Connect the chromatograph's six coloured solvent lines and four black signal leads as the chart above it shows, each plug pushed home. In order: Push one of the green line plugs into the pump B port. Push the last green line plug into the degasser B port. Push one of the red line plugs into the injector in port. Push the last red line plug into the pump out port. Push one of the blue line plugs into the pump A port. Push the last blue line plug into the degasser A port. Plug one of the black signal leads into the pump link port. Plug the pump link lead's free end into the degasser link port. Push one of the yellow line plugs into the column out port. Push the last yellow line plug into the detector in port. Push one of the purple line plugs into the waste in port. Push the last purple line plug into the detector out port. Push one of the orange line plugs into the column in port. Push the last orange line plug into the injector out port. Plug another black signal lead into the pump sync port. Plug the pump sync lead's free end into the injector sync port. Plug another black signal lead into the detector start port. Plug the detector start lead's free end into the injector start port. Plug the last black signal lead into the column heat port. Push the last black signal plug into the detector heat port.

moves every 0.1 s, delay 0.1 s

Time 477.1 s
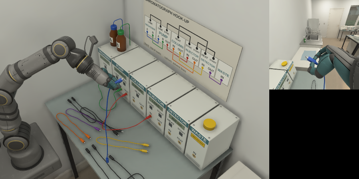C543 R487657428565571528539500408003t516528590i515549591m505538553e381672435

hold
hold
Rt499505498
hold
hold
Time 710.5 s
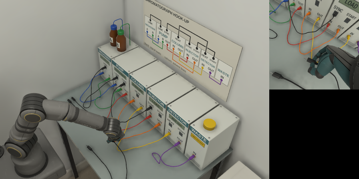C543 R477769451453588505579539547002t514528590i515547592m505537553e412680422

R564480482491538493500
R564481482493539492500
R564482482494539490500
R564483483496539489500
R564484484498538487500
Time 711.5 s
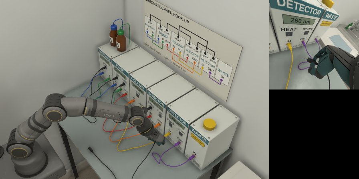C543 R528758441497596527587516453002t514528590i515547592m505537553e428692433

R550507510505534480500
R538507512505533479500
R529506513505530480500
R520504511505523483500
R513502508503515488500
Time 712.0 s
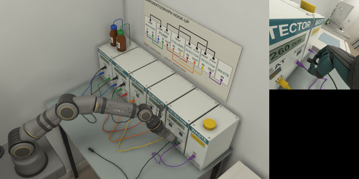C543 R544759446532590528562502422002t514528590i515547592m505537553e434703445

R508501504502508493500
R504500502
hold
hold
hold
hold
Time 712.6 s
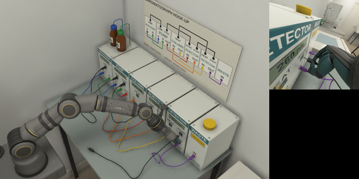C543 R546760447540588527557500418002t514528590i515547592m505537553e434705448

hold
R500500499
hold
R500500498
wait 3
R499499501500499500500
R499499502500497501500
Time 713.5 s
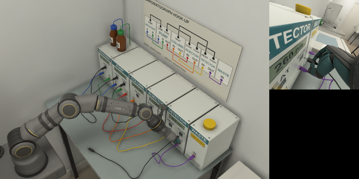C543 R546760446540588527557500418002t514528590i515547592m505537553e434704448

R500499502
R502500502
R503500502500499500500
R503500503
R503500502
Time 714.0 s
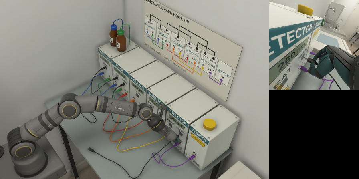C543 R546760447538588528559500419002t514528590i515547592m505537553e434705447

R503500502
hold
hold
hold
hold
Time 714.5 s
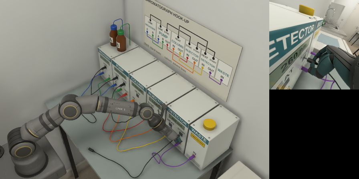C543 R547760448538588528559500419002t514528590i515547592m505537553e435706447

R500499500
hold
R500499500500500499500t503519489i504483489
R500499501501499498500t503520487i504482487
R500499501502499497500
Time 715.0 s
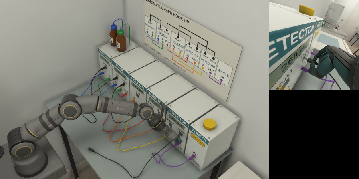C543 R547760448539588529559500420002t514528590i515547592m505537553e435705448

R500499501502499497500i504481487
R501499501
hold
R502499502
R503499503
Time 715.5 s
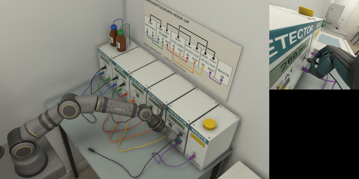C543 R547760448541586530560500420001t514529590i516547592m505537553e434705448

R504499504
R504500505
R504500506
R505500507
R504500507
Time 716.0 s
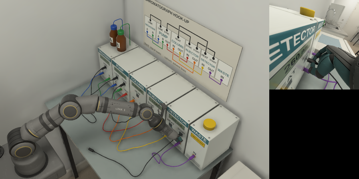C543 R548760449541586530560500420001t513529590i515548592m505537553e435706448

R505500508
R506500509
R507500509
R507500509
hold
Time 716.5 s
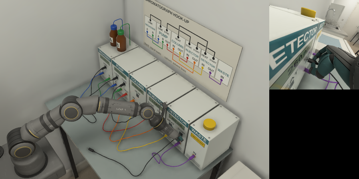C543 R550759450541586530560500420001t512529590i515548593m505537553e436708448

R504501506
R501500502
R500500500
R499500499
R498500498t506519488i505481485
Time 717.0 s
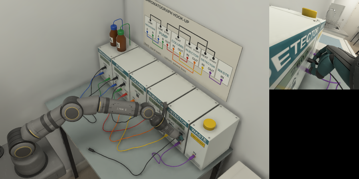C543 R550759450541586531560500420001t513529590i515548592m505537553e436708448

hold
R499500499500500500500
hold
hold
R500499499499500501500t503516490i504484489
R500499499498500502500t501507497i501493497
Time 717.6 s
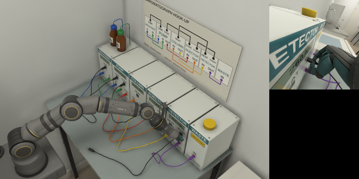C543 R549760450541586530560500420002t514529590i515547592m505537553e436707448

R500499499498500503500t500499500i500501500
R499499499498500504500t500499500
R499499499498500504500t500498500i500502500
R498497498498500503500t500498499i500502499
R495494496498500503500t500495499i499506499m500500501
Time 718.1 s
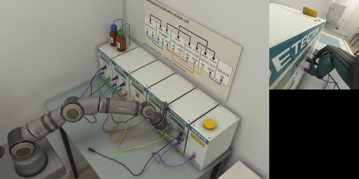C543 R549759450537589528560500420006t514526590i515550592m505537553e437709447

R494491495498500502500t500493500i499507499m500499505
R494492496t500496501m500500505
Rt500500501m500500505
Rt500502500m500500505
hold
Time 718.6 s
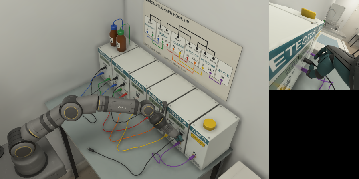C543 R547757448535590526560500420013t514522591i514557592m505537559e435707447

Rm500500503
Ri500499500
R499499499i500499500
R496498497500500501500t500503499i500497499
R491497494t500501500i500499500
R482496489500497505500t501504499i501496499
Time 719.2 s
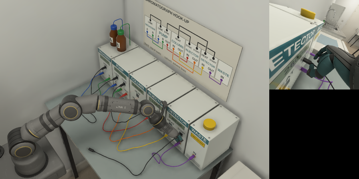C543 R546757448535590526560500420010t514524590i515555591m505537562e435705447

R473494485499493508500t500500501i500500501
R460493482499486514500i500501500
R450492482499479519500
R441493486500474521500t500499500
R437494490501470522500
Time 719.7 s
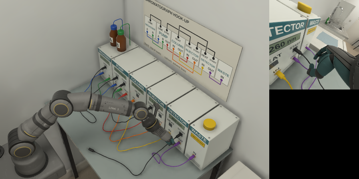C543 R531755441514595529572510432010t514524591i515556591m505537562e427692440

R435495495502468520500
R434496499503467517500
R434498503504466514500
R434500506505466512500
R435501509506465509500
